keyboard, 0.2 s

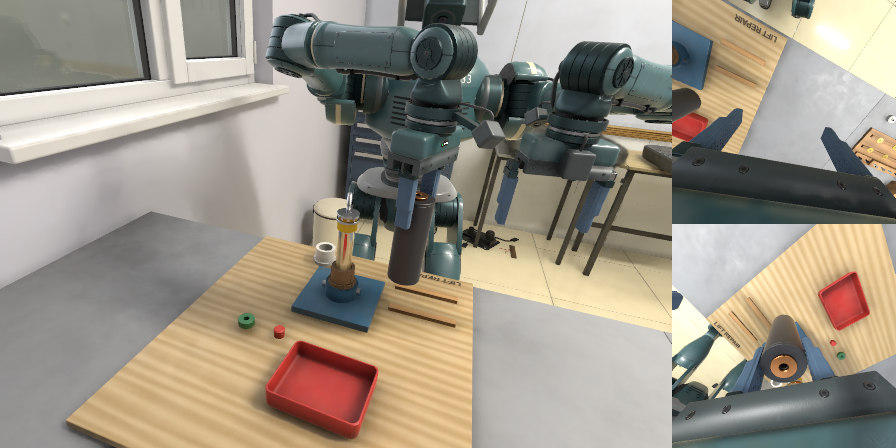R 127 221 487, 0 100 0, -65 0 -76, 49. L 325 226 506, 0 100 0, 100 0 -10, 110. Base. Camera 456, 3 45 89, 100 -7 0

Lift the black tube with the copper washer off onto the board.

R> d5 f43 s4 x10
